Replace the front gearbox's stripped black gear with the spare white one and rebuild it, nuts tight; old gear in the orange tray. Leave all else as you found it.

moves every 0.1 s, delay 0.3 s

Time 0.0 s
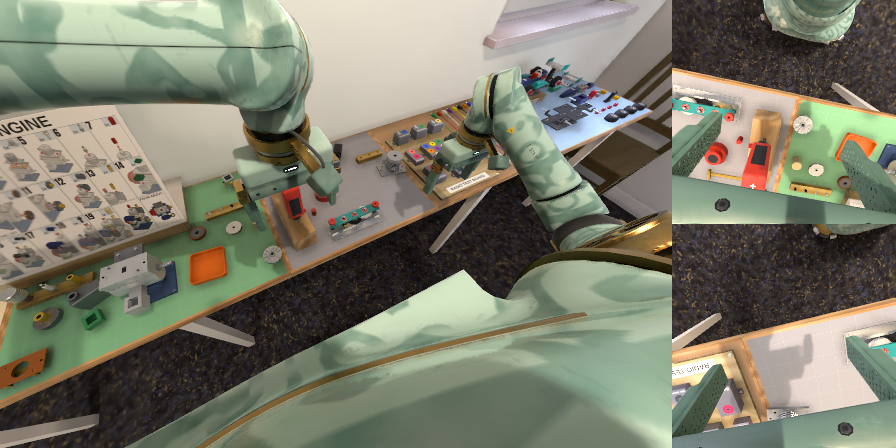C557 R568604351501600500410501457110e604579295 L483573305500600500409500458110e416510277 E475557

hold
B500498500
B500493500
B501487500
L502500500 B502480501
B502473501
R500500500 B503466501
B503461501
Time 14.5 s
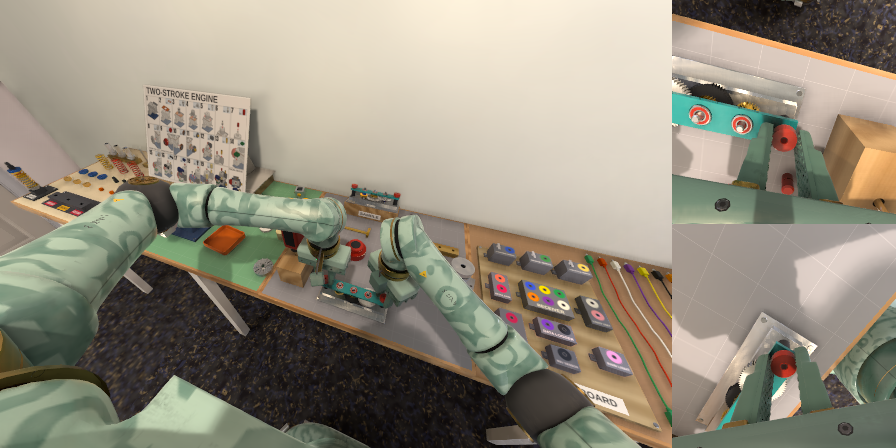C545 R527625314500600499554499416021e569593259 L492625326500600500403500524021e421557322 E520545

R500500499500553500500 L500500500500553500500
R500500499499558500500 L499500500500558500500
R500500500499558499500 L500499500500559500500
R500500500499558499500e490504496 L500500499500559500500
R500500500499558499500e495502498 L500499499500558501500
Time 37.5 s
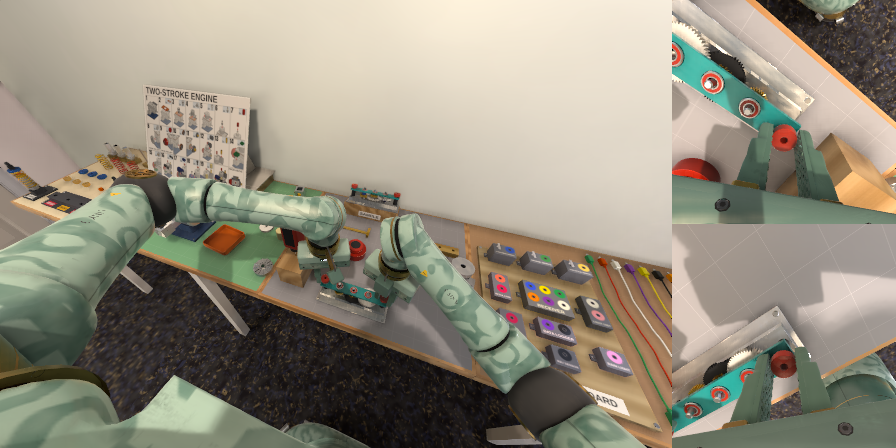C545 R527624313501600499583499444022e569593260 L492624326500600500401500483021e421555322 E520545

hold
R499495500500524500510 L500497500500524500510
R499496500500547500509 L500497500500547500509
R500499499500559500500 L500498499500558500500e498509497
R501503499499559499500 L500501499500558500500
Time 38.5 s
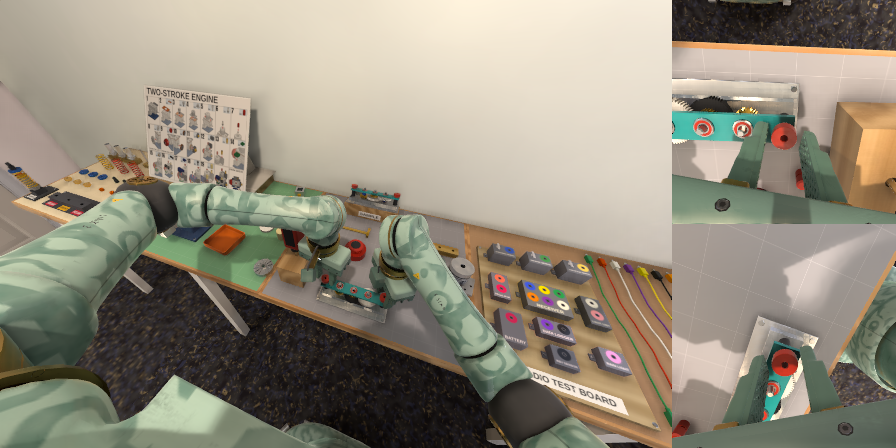C545 R527624314500600500515500401031e562597257 L492624326500600500421500561030e420558322 E520545

R500500499500550500469e503499501 L500500499500551500469
R500500499500512500500 L500500500500512500500
R500500500500470500500 L500500500500469500500
R500499500501446500500 L500500500501446500500
R500499500501441500500e517491507 L500500500501442500500
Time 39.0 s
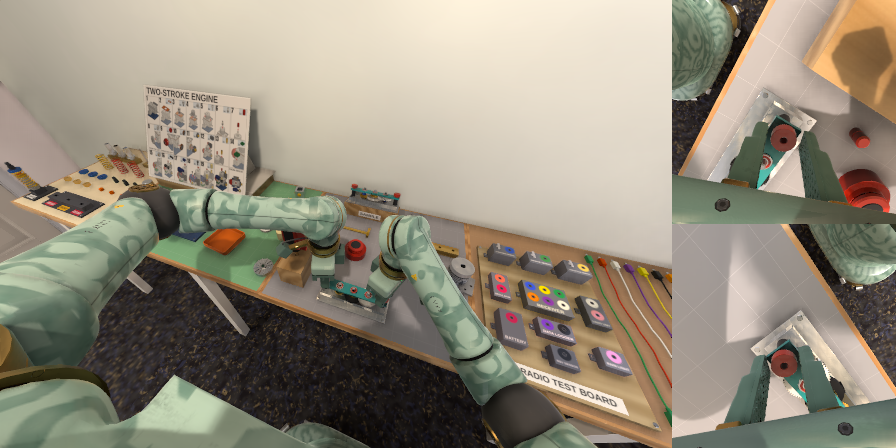C545 R527624314500600500425500434022e561598256 L492624326500600499509501600022e420561321 E520545

R499499500501442501500 L500500500500442500500
R499499500501443501500 L500500500500442500500
R499499500501442501500e505497502 L500500500500442500500
R499499500501441501500e501500500 L500500500501442500500
R500499500502442501500e499502499 L500500500501442500500
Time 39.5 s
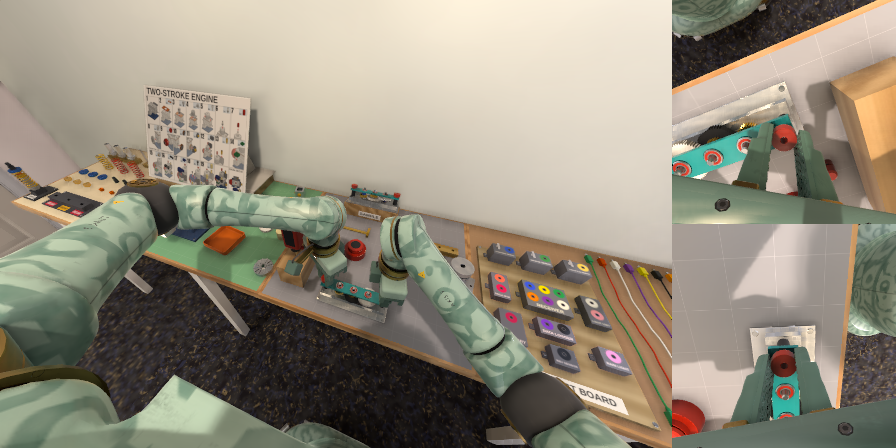C545 R527624314500600500495500400021e568594259 L492624326500600500435500576021e420558322 E520545

R500499500502450501510e499501499 L500500500501449500510
R500499500501489500509 L500500500500488500509
R500500500500531499500 L500500499500531500500
R500500499499554499500 L500499499500554500500
R500500499499559500500 L500499499500559500500
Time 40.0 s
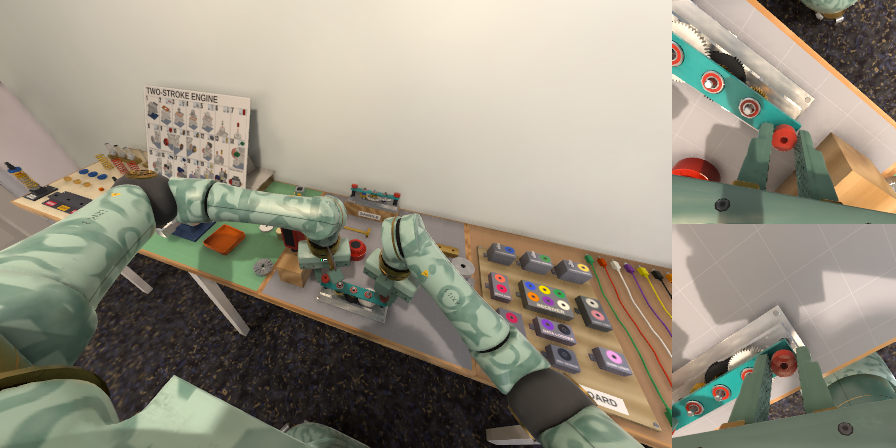C545 R527624314500600500582500443031e569593260 L492624326500600500401500485026e421555323 E520545

R500500499499558499500 L500500500500558500500e499509497
R500500499499557499500e490504497 L500500500500558500500
R500500500499558499500 L500499500500559501500
R500500500499558499500 L500499499500558501500
R500500500499558499500 L500500499500558500500
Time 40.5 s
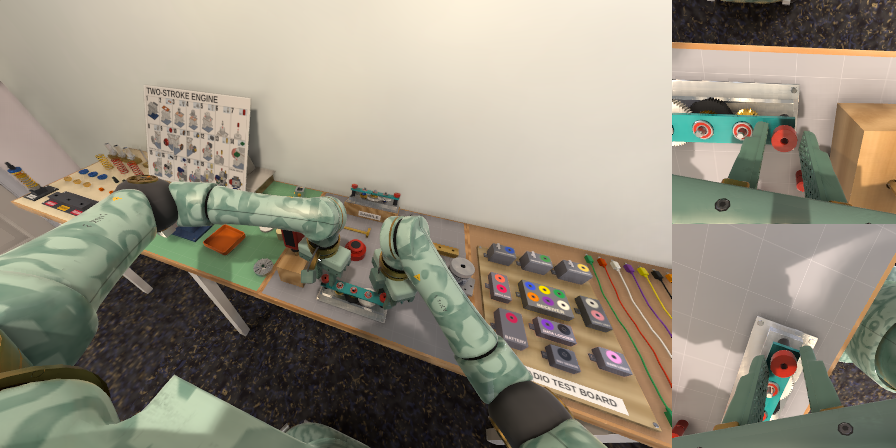C545 R527624314500600500515500401030e562597256 L492624326500600500420500560030e420558322 E520545

R500499500500551499470e504498502 L499500499500551500470
R499499500500512500500 L500499500500512500500
R500498500501469501500 L500498500500469500500
R500498499501446501500e516492506 L500499500500447500500
R500498500501441501500 L500498500500441500500
